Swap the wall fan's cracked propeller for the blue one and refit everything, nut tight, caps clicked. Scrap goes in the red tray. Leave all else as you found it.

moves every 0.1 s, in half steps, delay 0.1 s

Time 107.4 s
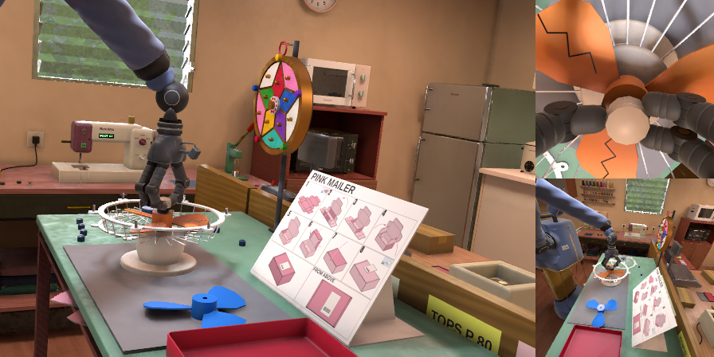C510 R447585594500600500462500408026t500475658i515523660m485523660e394448508

R496498502500400500500e480480525
R496498502500398500500
R496498502500398500500
R496498500500396500500e478480528
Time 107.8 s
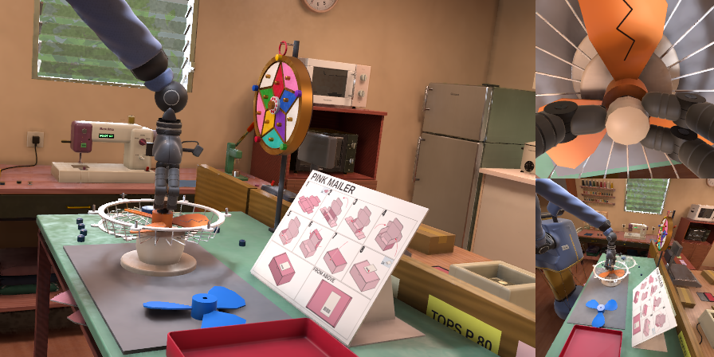C510 R447585595500600500534500406026t500475658i515523660m485523660e389443513

R496498500500398500500
R496498500500402500500
R498498500500406500500e502500502
R498498500500414500500e524520476
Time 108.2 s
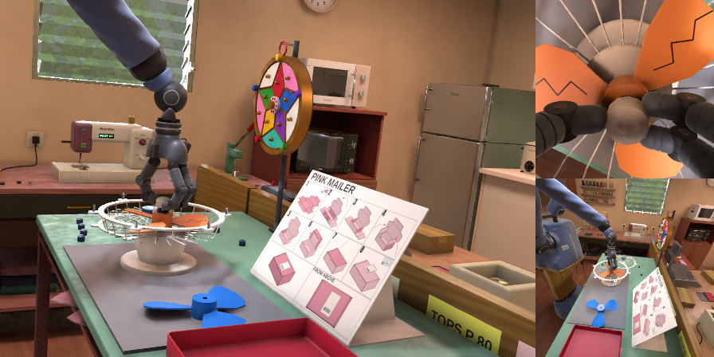C510 R446584594500600500589500454026t500475658i515523660m485523660e383438519

R498498500500428500500t500506498i500494498m500494498e537532461
R498498500500456500500t500502499i500498499m500498499e532528468
R498498502500480500500t500499500i500501500m500501500e523520482
Rt500498500i500502500m500503500
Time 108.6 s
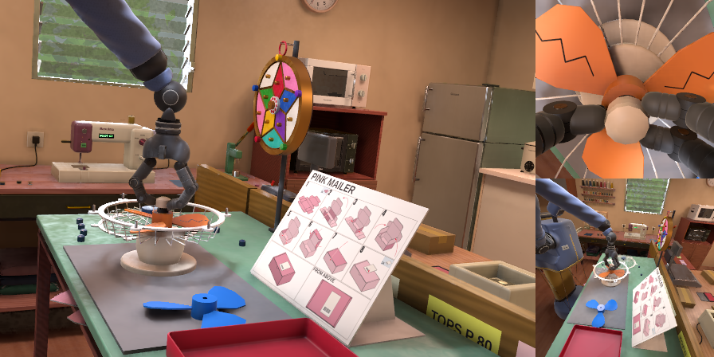C510 R447584594500600500600500495027t500474658i515523660m485523660e388442513

Rt500497500i500504500m500504500
Rt500497500
Ri500503500
R498498502500506500500t500499500i500502500m500502500e513512493
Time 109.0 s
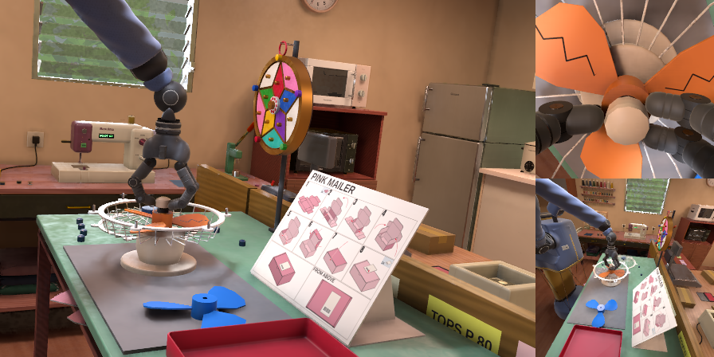C510 R447585594500600500600500497034t500470658i515527660m485527660e389443512

R498496502500528500500e539538465
R498498502500556500500e567572439
R498498502500580500500e575584437
R498498502498594500500
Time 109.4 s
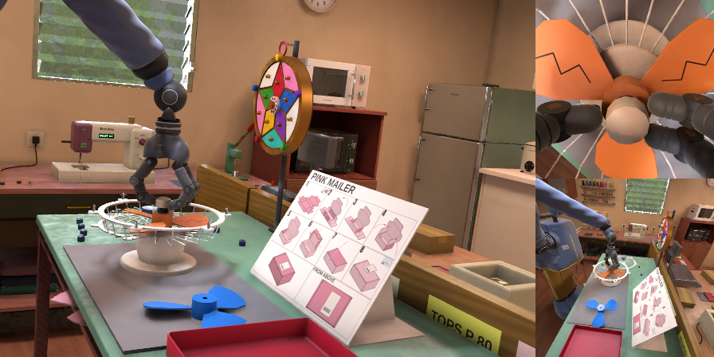C510 R447585594500600501592501461036t500470658i515528660m485528660e399455501

R498496504498598500500
R495496508500600500500
R498498504500600498500
R500498500500600500500e519526491
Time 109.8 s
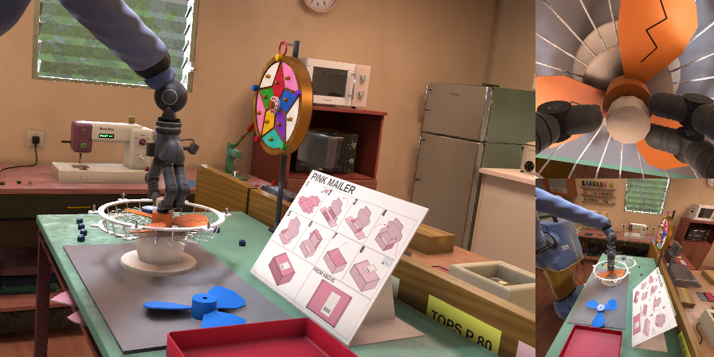C510 R447584595500600500542500409036t500470658i515528660m485528660e405462498

R502498500500600500500
R500496502500600500500
R498498502500600500500e519524493
R498498502498598500500
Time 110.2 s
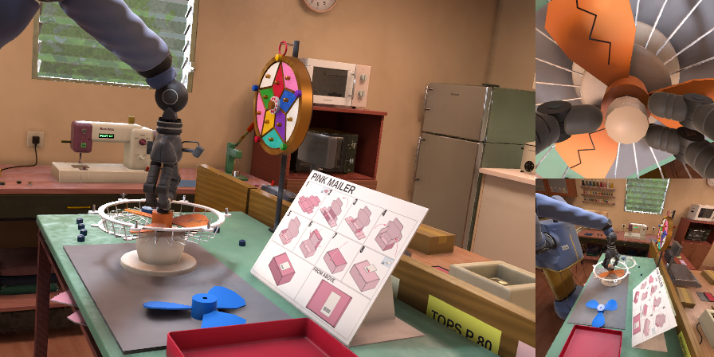C510 R447584594500600501479500402036t500470658i515528660m485528660e407465496

R500496502498592500500e510516497
R500498502500590500500e504510496
R498498500500592498500
R496496500500596498500e513518491
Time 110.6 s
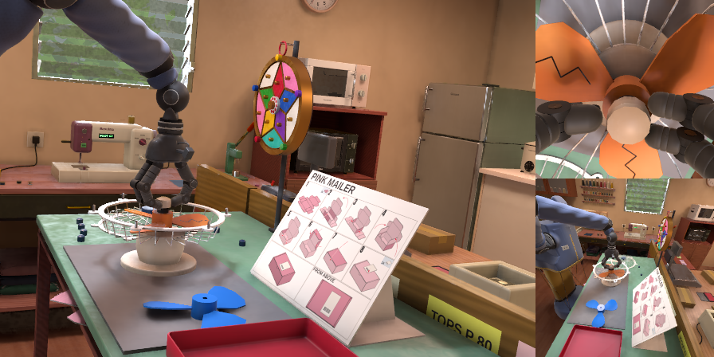C510 R448584594500600500422500438036t500470658i515528660m485528660e409468495

R498498500500600500500
R500498500500600500500e515522493
R498498500500600500500
R496496500500600500500
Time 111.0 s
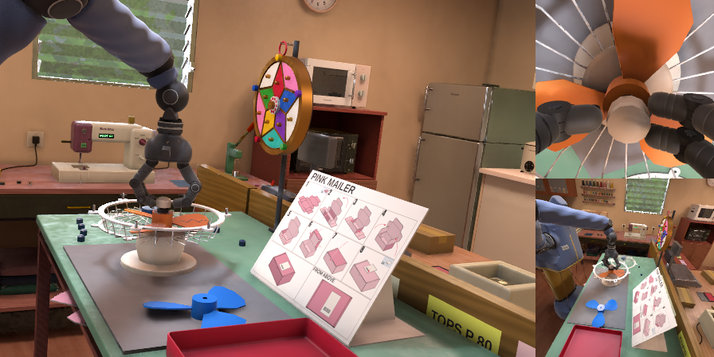C510 R448584594500600500401500515036t500470658i515528660m485528660e412473493

R496496500500600500500e513522491
R496498500500600500500
R496498502500600500500e512520495
R496498502500600500500
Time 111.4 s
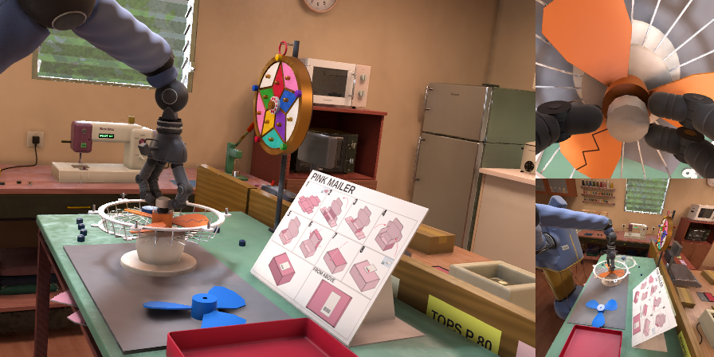C510 R447584594500600500437500578036t500470658i515528660m485528660e415477491

R496496502500598500500
R496498500500596500500e510520495
R496498500500594500500
R496496502500590500500e496492502
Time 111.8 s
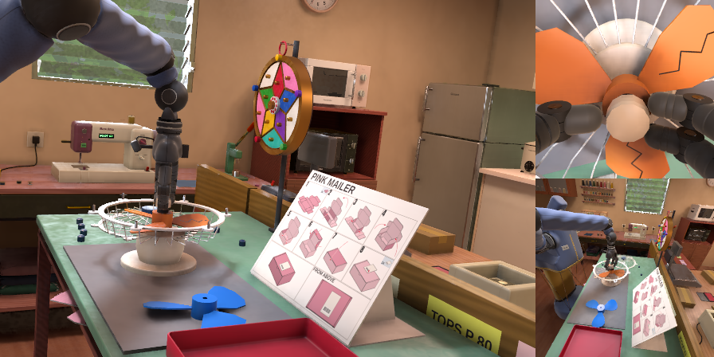C510 R447584593500600500503500600036t500470658i515528660m485528660e417481490

R496498502500590500500e492484505
R496496504500592500500
R496498504500594500500e508516497
R498498502500590500500e498496502
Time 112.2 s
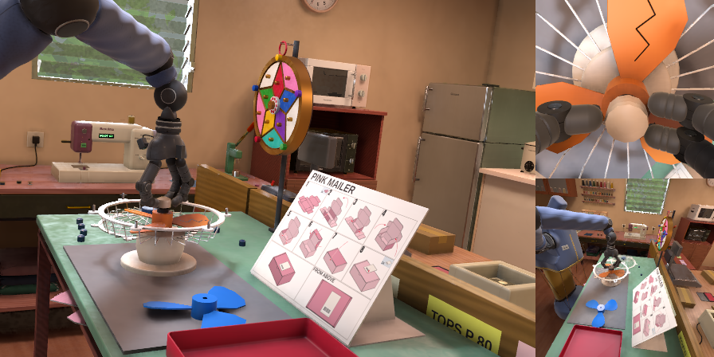C510 R447584594500600500558500581036t500470658i515528660m485528660e416479491

R496496502500582500500e479464510
R496494504500560498500t500506501i500495500m500495500e475456512
R496496504500534498500
R498498500500500500500t500505500i500495500m500495500
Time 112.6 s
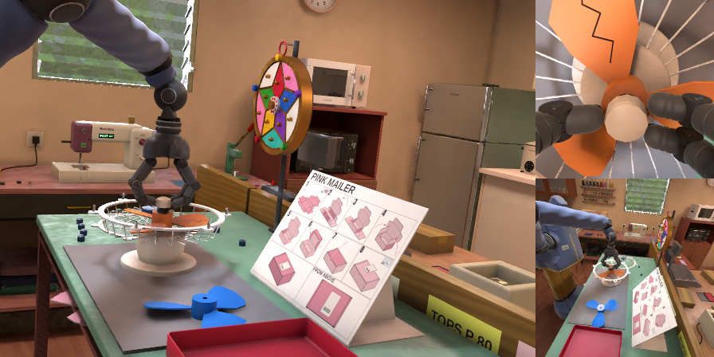C510 R446584594500600500591500541032t500472659i515526660m485526660e413473493

R500500498500464500500t500498500i500495500m500500499e496496500
R500498500500434500500t500499499i500499499m500499499
R498498500500414500500t500504497i500497498m500496498e490486503
R498498500500404500500t500509496i500495497m500493498
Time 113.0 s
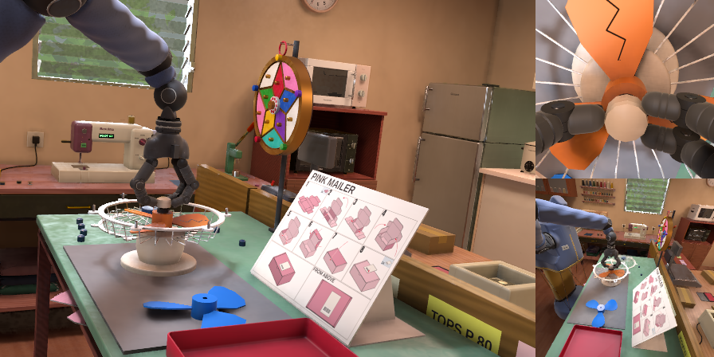C510 R447584594500600500574500567029t500472659i515523660m485525660e411471493

R498496500500402500500t500509496i500493497m500492497e487482507
R500496500500402500500t500509496i500492497m500492497
R500496502500402500500t500508497m500492497e487480511
R500496502500402500500
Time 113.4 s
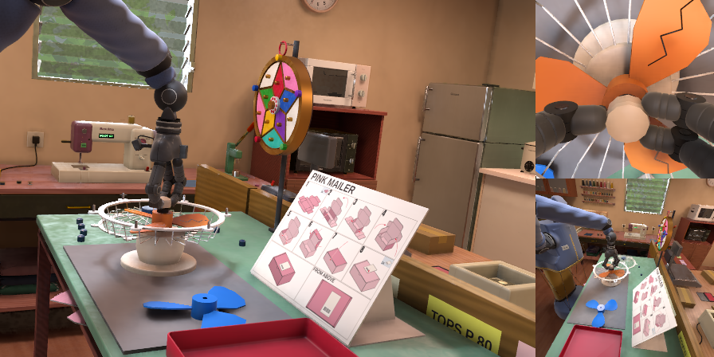C510 R447584593500600500503500600025t500475658i515522659m485523659e408466495

R500496502500400500500e487480513
R500496502500398500500
R500496502498398500500e485478515
R500496502498400500500
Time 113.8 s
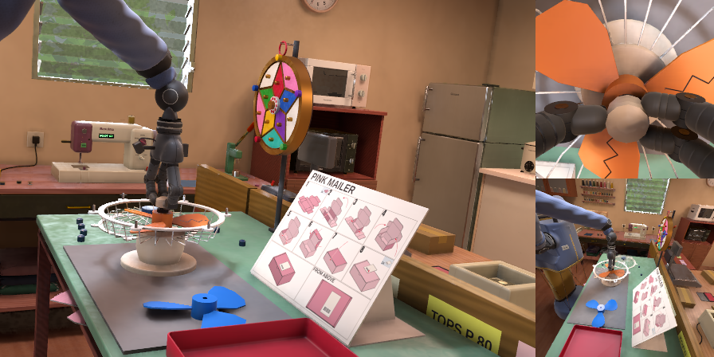C510 R447584594500600500442499581025t500475658i515522659m485523659e405463497

R498496504500400500500e485478515
R498496502500400500500
R498496502500400500500e485478515
R498498504500398500500
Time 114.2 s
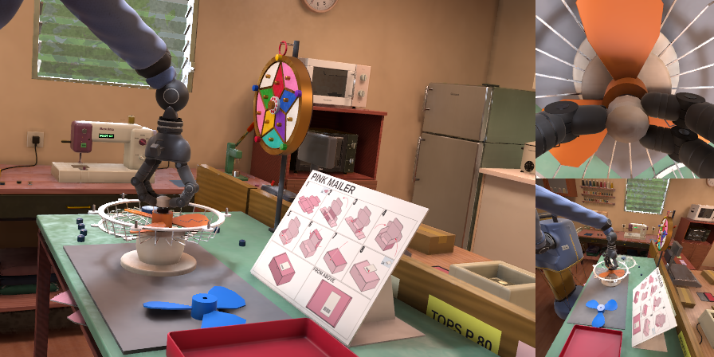C510 R447584594500600500402500521025t500475658i515522659m485523659e401457500

R498498504500398500500e483480517
R498496502500400500500
R498496504500400500500e481478519
R498496504500400500500
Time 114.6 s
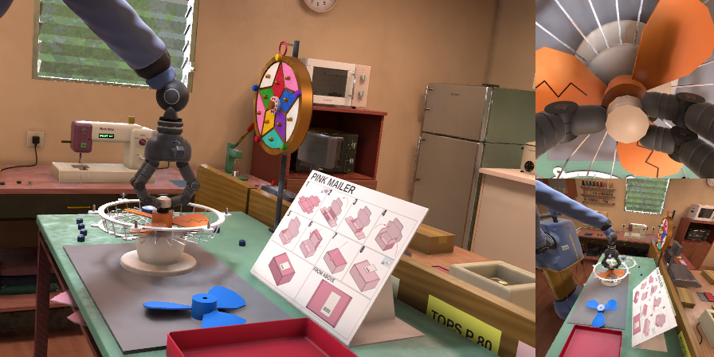C510 R447584594500600500414500449025t500475658i515522659m485523659e397453504

R496498502500400500500e480478521
R496498502500398500500
R496496502500398500500e480478521
R496498502500400500500
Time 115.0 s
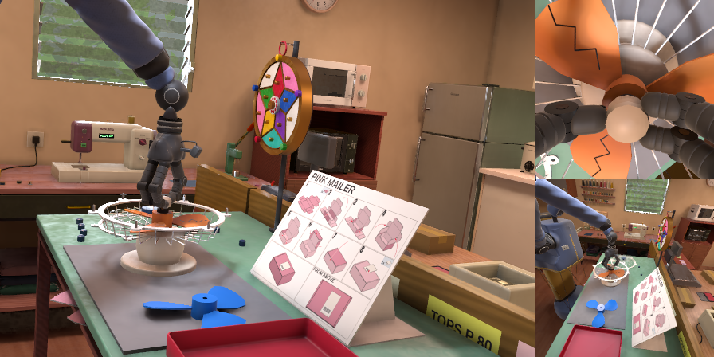C510 R447584594500600500472500404025t500475658i515522659m485523659e393447509

R496496502500400500500e478478522
R496496502500400500500
R496496502500400500500e476478524
R496496502500400500500
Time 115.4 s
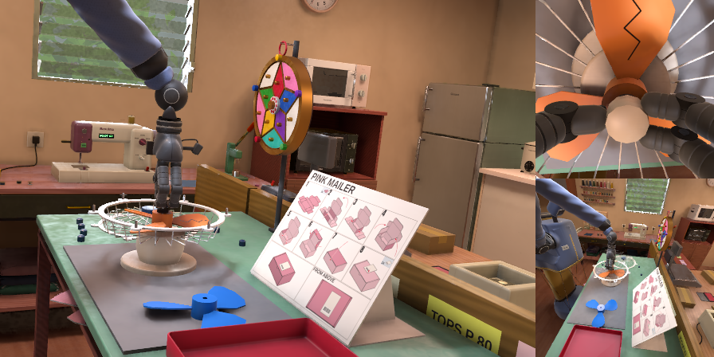C510 R447584594500600500552500414025t500475658i515522659m485523659e386441515

R496494500500400500500
R498494500500402500500
R498494500500408500500e504502496
R498494500500418500500e528524468
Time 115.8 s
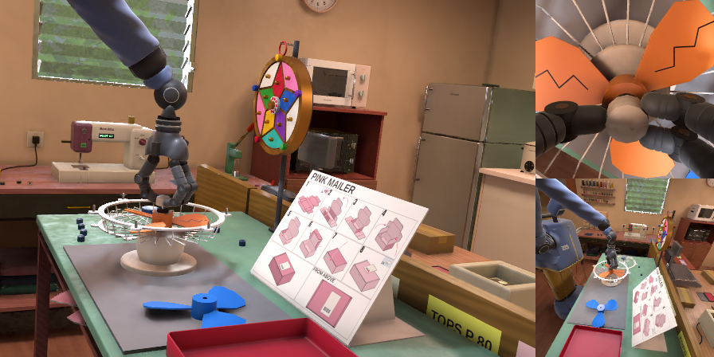C510 R446583594500600500595500469025t500475658i515522659m485523659e383438518

R498496498500438502500e535530461
R498498500500468502500
hold
hold
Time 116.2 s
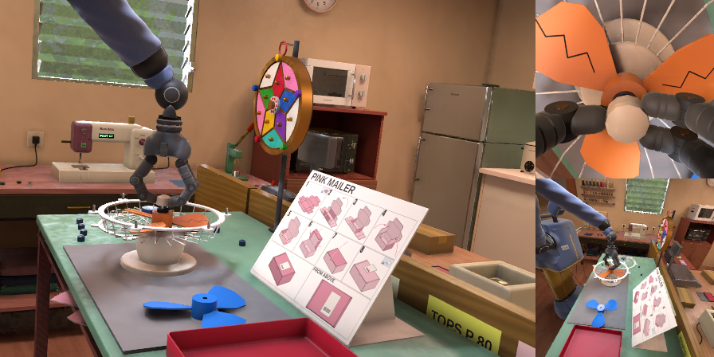C510 R447583594499600500600501498025t500475658i515522659m485523659e386441513

R496496502
Rm500492496
hold
R498498500
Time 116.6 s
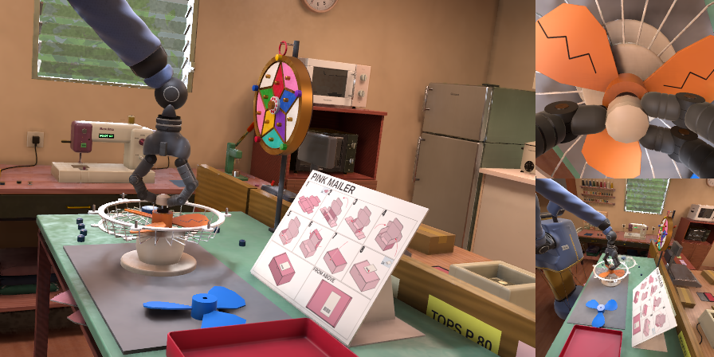C510 R447583594500600500600500497025t500475658i515522659m485523659e386441513

hold
hold
R498486502e507506488
R498476502e507508481
R498466502e510512475
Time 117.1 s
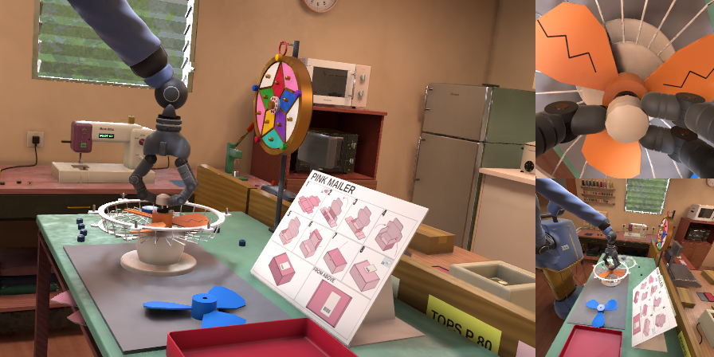C510 R447582594500600500600500497025t500475658i515522659m485523659e386441513

R501464508500502500500e518518477
R520464532500512500500e532526500
R538468559498522500500e537524539
R552482582498528500500e541522573
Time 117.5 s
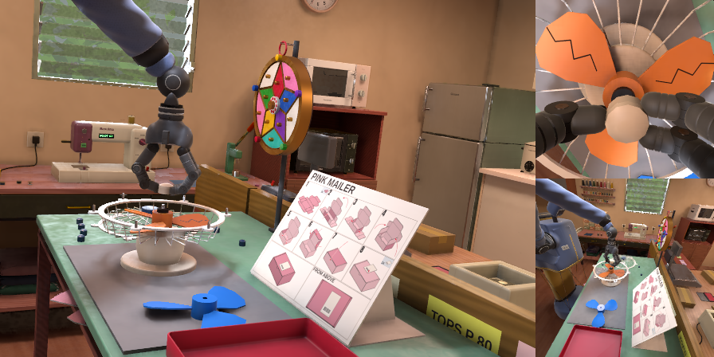C510 R448575596500600501600500494025t500475658i515522659m485523659e390444509

R559496593498532498500
R561506595500534498500
R561510593500534498500
R561512591500534498500
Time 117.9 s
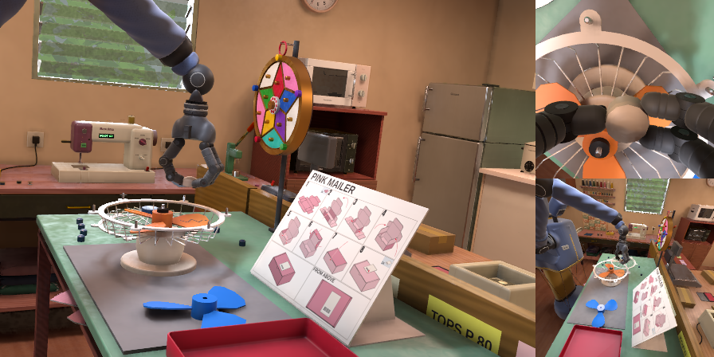C510 R463574617499600500595501468025t500475658i515522659m485523659e400452532

R561516593502534498500
R559526591502534498500
R558538587500532498500
R550558576500528498500
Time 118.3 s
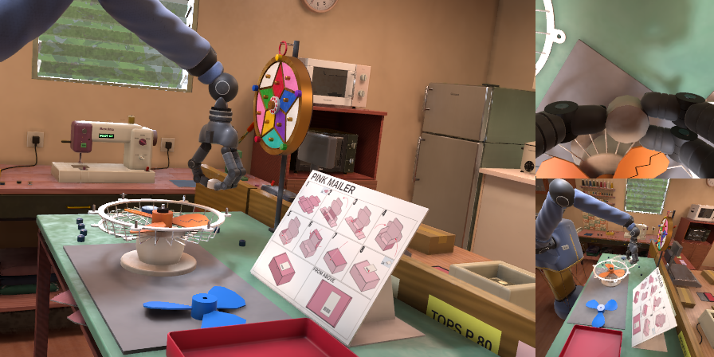C510 R475578633499600500585501448025t500475658i515522659m485523659e407460546

R539576563500522496500
R525594540500514496500
R512604521502508498500
R506608506
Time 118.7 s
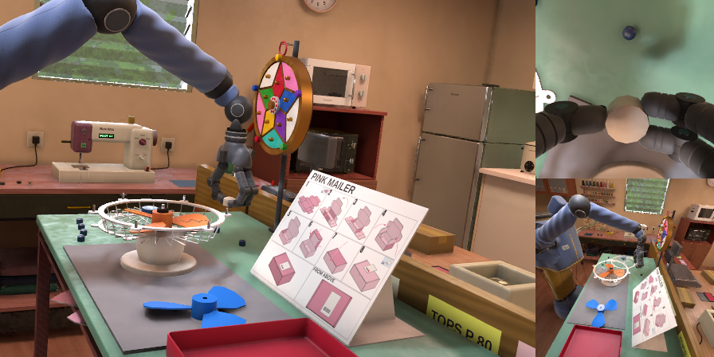C510 R484593646499600499576500435025t500475658i515522659m485523659e415474561

R500604502
R496586502
R496564502e528552500
R496538500500500498500e524544496
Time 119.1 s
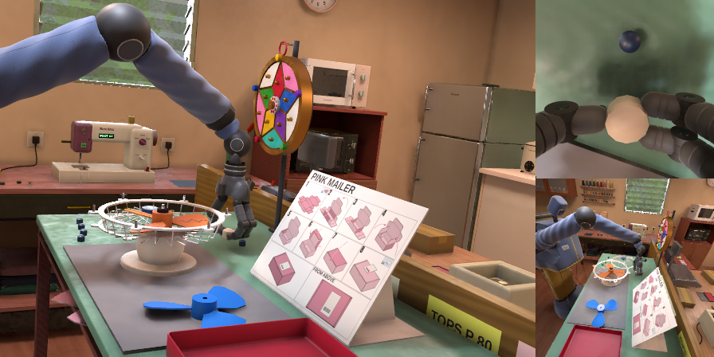C510 R485615647499600500575501434025t500475658i515522659m485523659e422487562

R498522500t500504499i500495499m500494498e518536495
R498508500t500501500i500498500m500498500e512522499
Rt500499500i500501500m500501500
Rt500498500i500502500m500502500
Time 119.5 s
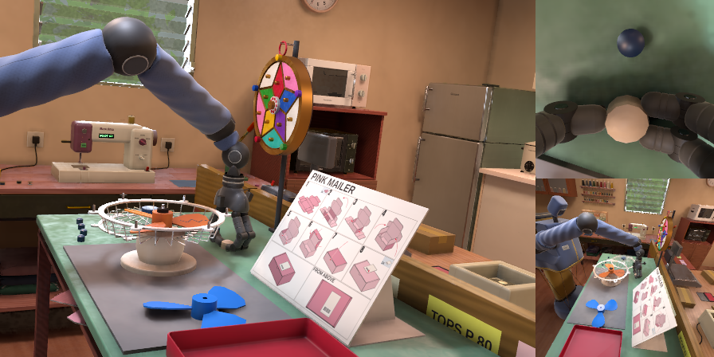C510 R485622647500600500575500434026t500475658i515522660m485523659e426493561

Rt500497499i500503499m500503499
Rt500497500i500504500m500504500
Rt500497500
Rt500499500i500503500m500503500
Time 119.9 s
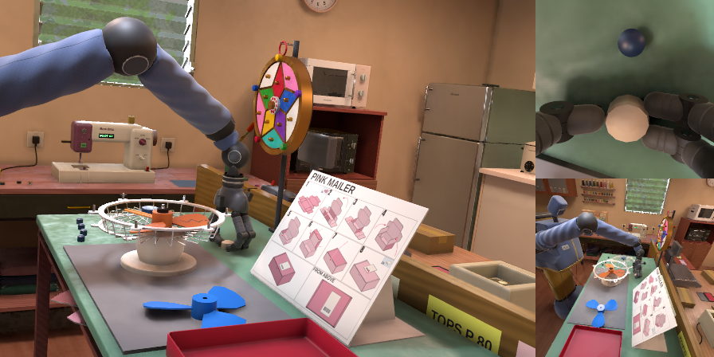C510 R485622647500600500575500434032t500471658i515525659m485526659e426493561

hold
hold
hold
hold
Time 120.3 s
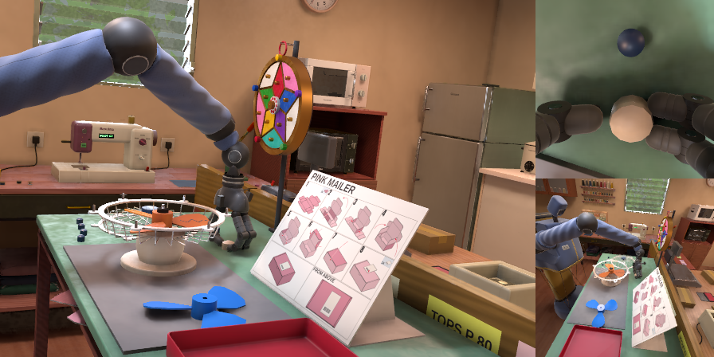C510 R485622647500600500575500433036t500470658i515528659m485529659e426493561

hold
hold
R498496504
Rm500499500
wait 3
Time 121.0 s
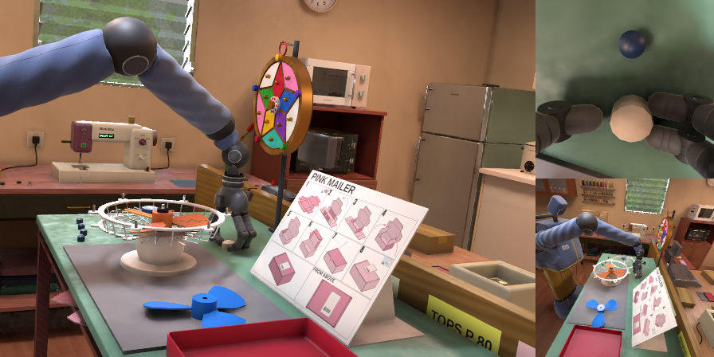C510 R485622648500600500575500433036t500470658i515528659m485529659e426493561

Rm500499499
R496496502i500499500
R496484502
R498466500
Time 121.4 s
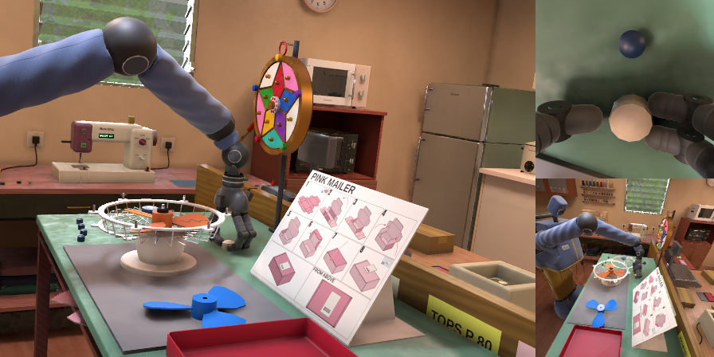C510 R485621648500600500575500433035t500470658i515528659m485528659e426493561

R498436500i500501500
R496412500m500501501
R494396498
R489390489
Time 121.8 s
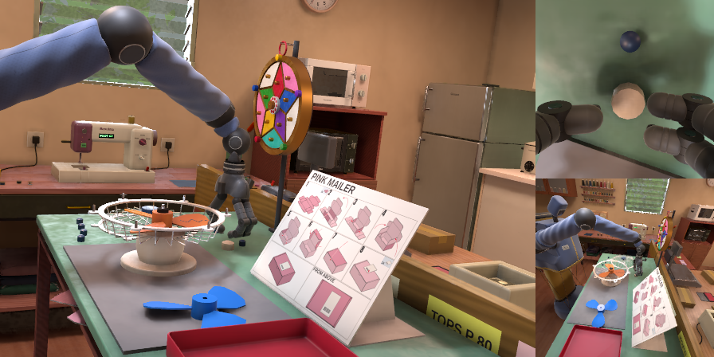C510 R484607647500600500575500434035t500470658i515528660m485528659e421483559

R480392474t500499501
R469400460t500504501i500496501m500497501
R456418443t500502500i500499500m500499500
R447434430t500506498i500496499m500496499
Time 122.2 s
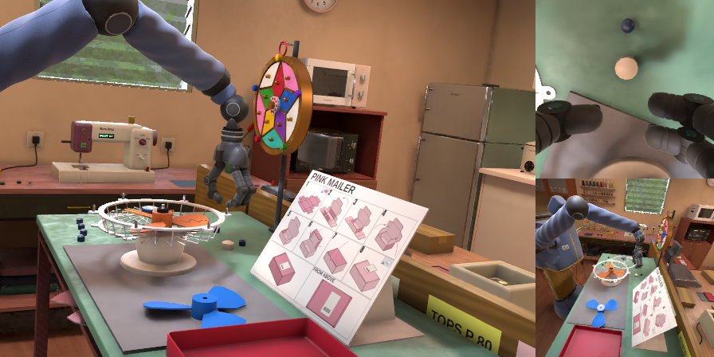C510 R481588642500600501575500433035t500470659i515528660m485528660e416472553

R440454419t500500499i500499500m500499500
R436470413t500504498i500496499m500496499
R435480409t500500501i500499501m500499501
R435484409t500502499i500497499m500497499
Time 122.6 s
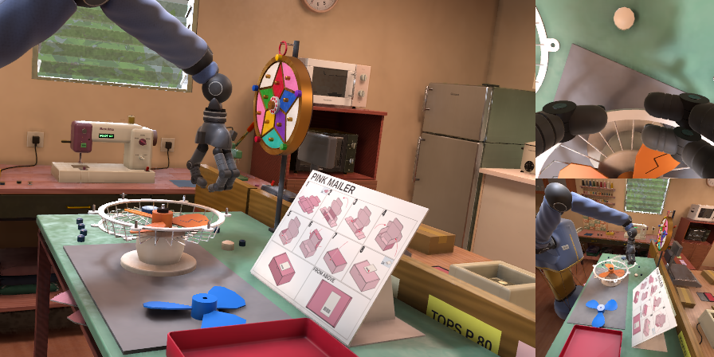C510 R469577626501600501575500434029t500474657i515525659m485525659e410462533

R433488409t500498502i500501501m500501501
R432492411t500499501
R436500415m500501501
R444508424e478498424
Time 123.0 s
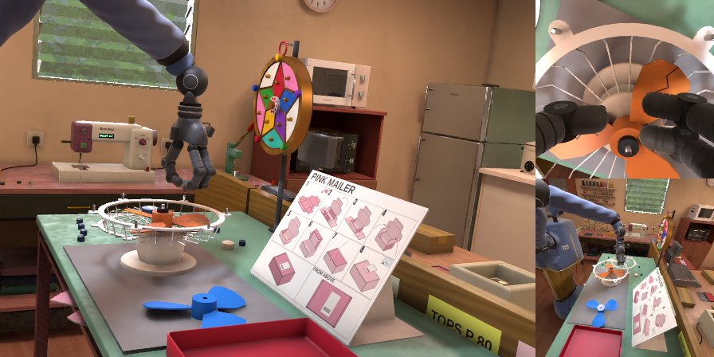C510 R454574604501600501575500433028t500474658i515524660m485524660e403457505

R462518449e488504451
R480520474e502510476
R492514493e508510495
Re506506498
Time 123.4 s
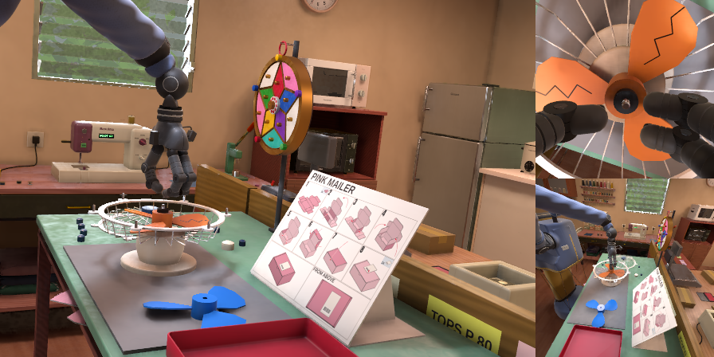C510 R447578594500600501575500434028t500474659i515524660m485525660e401458498

hold
hold
hold
R496510502
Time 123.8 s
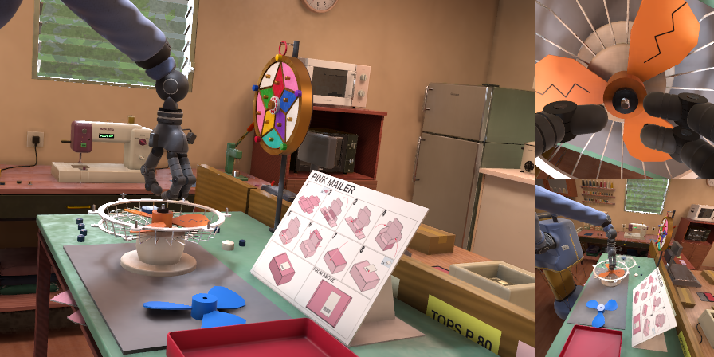C510 R447578594500600500575500433028t500474659i515524660m485525660e401458498

R496522504
R496534504
R498534504
R498526502
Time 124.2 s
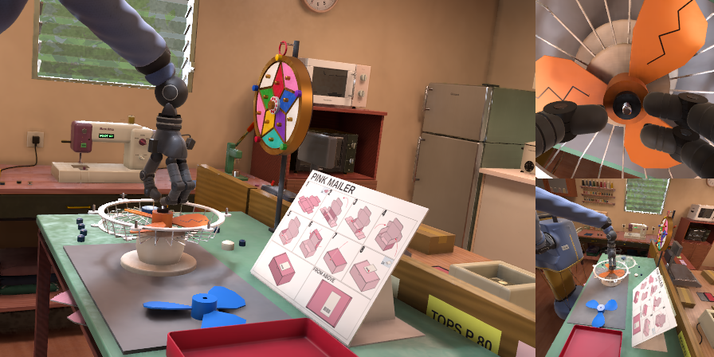C510 R446583594499600500575500434028t500474659i515524660m485525660e404460498

R498516502
R496506502
R496500502
hold
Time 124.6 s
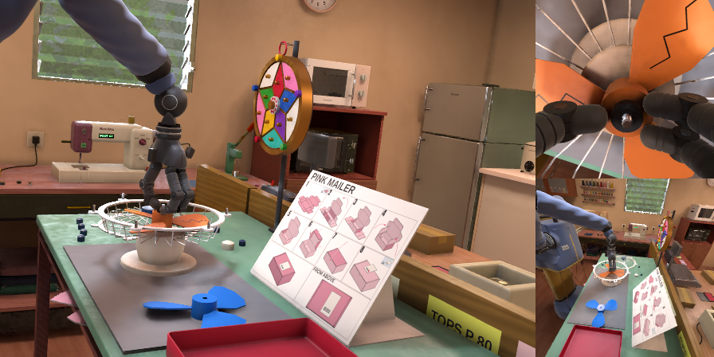C510 R446587594500600500575500433028t500474659i515524660m485525660e406462498

Rt500505500i500496500m500496500
Ri500495500m500495500
Rt500505500
Rt500503500i500495500m500495500
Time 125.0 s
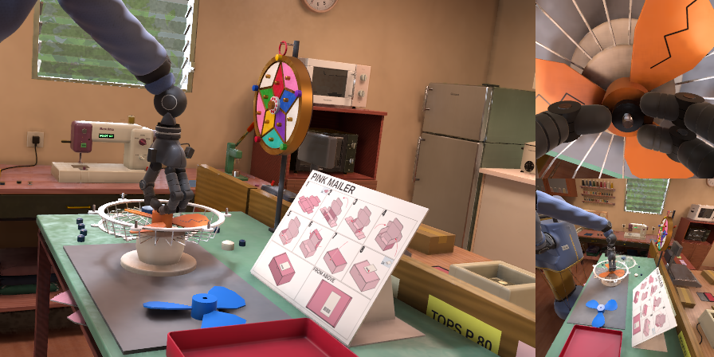C510 R446587594500600500575500433021t500478658i515521660m485521660e406462499

Rt500503500i500495500m500495500
Rt500498500
Rt500499499i500500499m500500499
Rt500501498i500500499m500500499
hold
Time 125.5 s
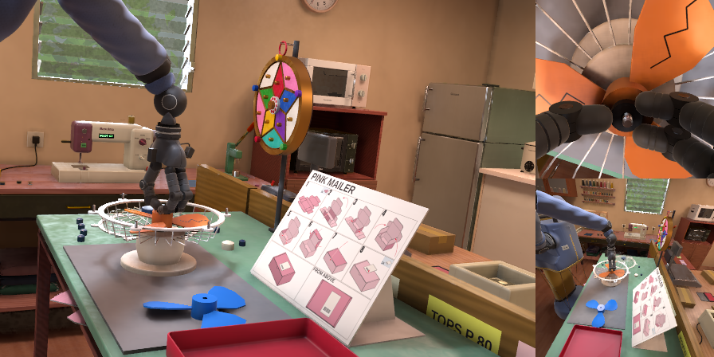C510 R446587594500600500575500433018t500478658i515518660m485518660e406462498

R498498502t500503499i500499500m500499500
Rt500503500i500498500m500498500
hold
hold
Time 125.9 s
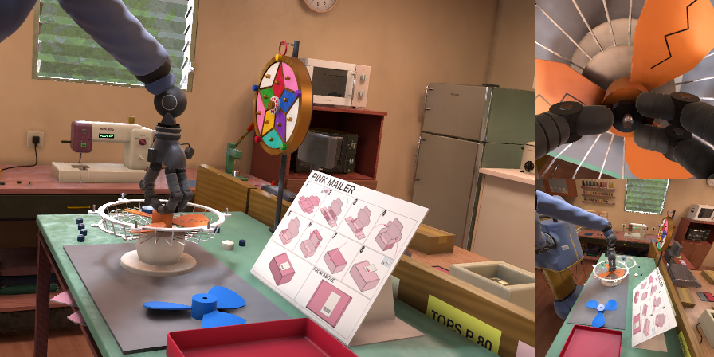C510 R446587594500600500575500433017t500479658i515518660m485518660e406462498

R498488502
R498476502
R498466502
R496462502
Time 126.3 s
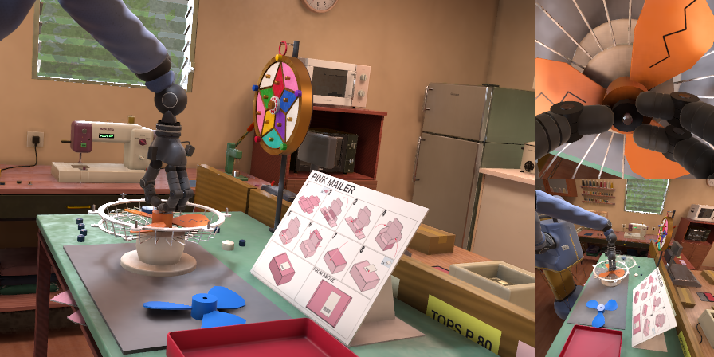C510 R447585594500600500575500434017t500479658i515518660m485518660e405462498

R498460502
R500458506498502500500
R508454527498512500500e490482525
R518456552500524500500e500486548
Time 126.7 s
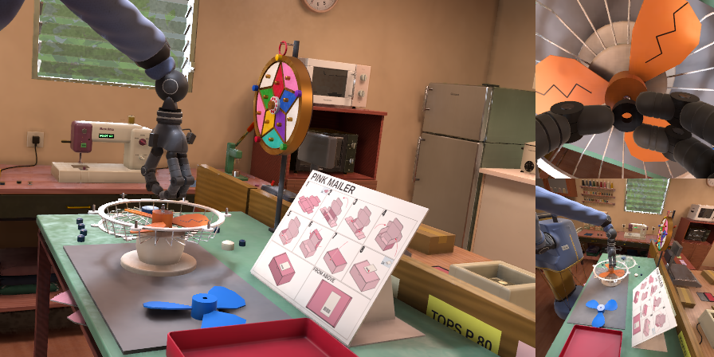C510 R447577595500600500574500433017t500479658i515518660m485518660e402458498

R532470577500536500500
R539488593500546500500
R543506601500550498500
R542514603500550498500
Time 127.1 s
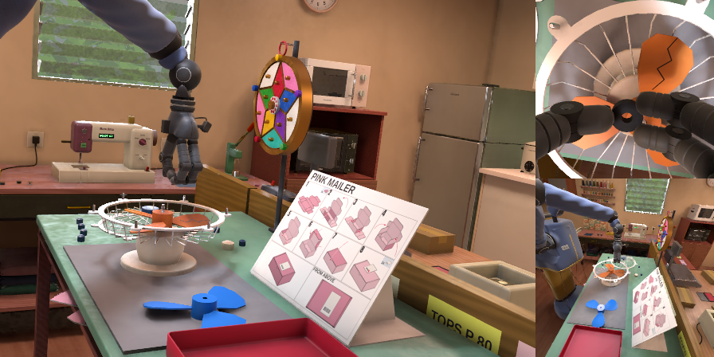C510 R454571612499600500552501414017t500479658i515518660m485518660e407459518

R541516601500550498500
R541516601500550498500
R541518601500550498500
R541520601500550498500
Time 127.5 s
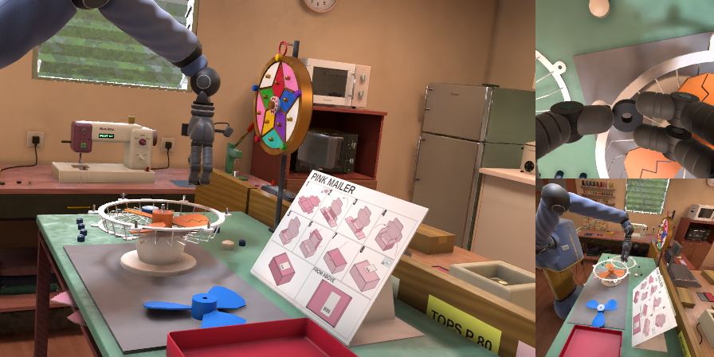C510 R464575633499600500517500401017t500479658i515518660m485518660e414467540

R543520601500550498500
R543522601500550498500
R541528599500550496500
R539536595500548496500e500552612
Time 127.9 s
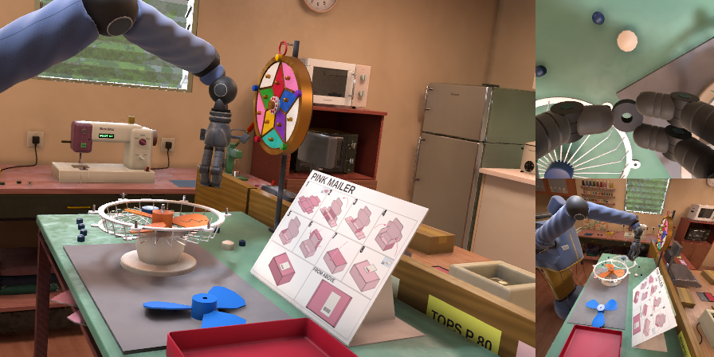C510 R473579652499600499484499401017t500479658i515518660m485518660e417475558

R536550587500542498500e492552610
R530564578500538498500e499568596
R522584556500528496500
R516598533502516496500
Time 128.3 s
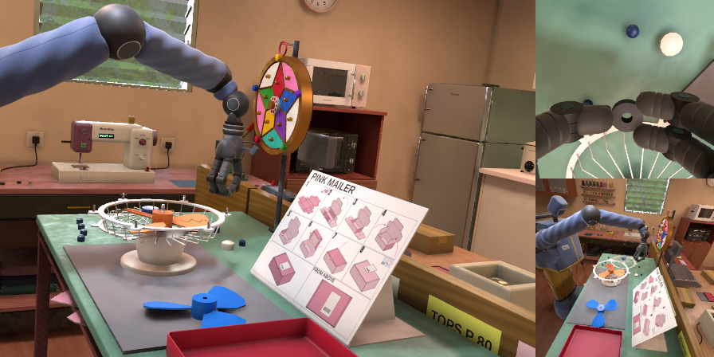C510 R480590671498600499454499411017t500479658i515518660m485518660e416487581

R507604513502508498500
R500602502502502498500
R498582500e529562494
R498560500
